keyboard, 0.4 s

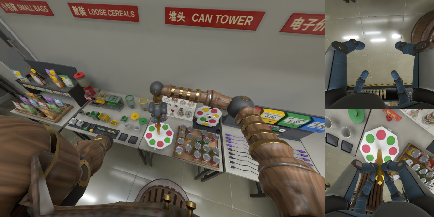R -31 666 465, 0 100 0, 84 0 -54, 18, tips 0 -18 177, 19 0 177, 0 19 177, -19 0 177. L -747 906 143, 0 100 0, 89 0 45, 120, tips 0 70 179, 69 0 179, 0 -69 179, -69 0 179. Base. Camera 933, 0 76 65, 100 0 0

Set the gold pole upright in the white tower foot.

R> f12 s1 x15 index 0 -1 1 middle 1 0 -1 ring 0 1 0
